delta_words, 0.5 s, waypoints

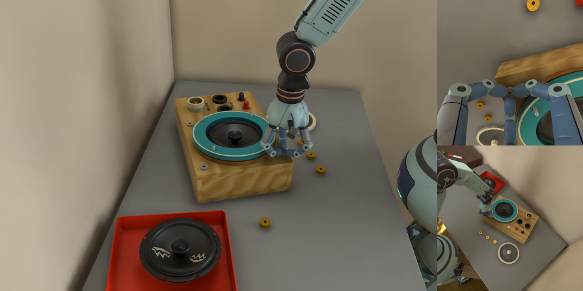R 157 585 802, 0 100 0, -85 0 53, 13, tips 0 -15 132, 13 7 132, -13 7 132. Base. Camera 688, 0 58 82, 100 -1 0

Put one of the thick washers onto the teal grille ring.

R left 20 up 46 away 10 close 13t500502499i494497496m504498498 B500500500
